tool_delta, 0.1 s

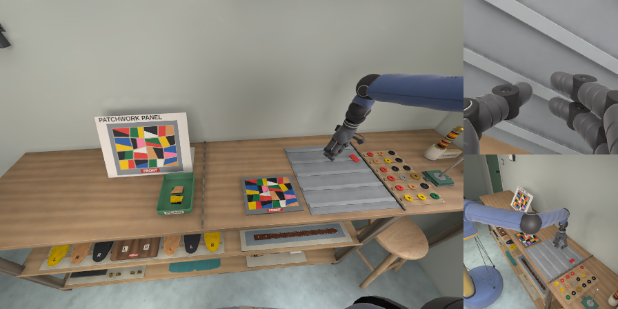R 513 665 662, -1 100 0, -87 -1 -49, 17, tips 0 -20 177, 15 19 178, -15 19 178. Base. Head -5 45. Camera 737, 0 71 71, 100 1 0

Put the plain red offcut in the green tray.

R519438501501500511501t500499500i500500501m500500500 B500500500
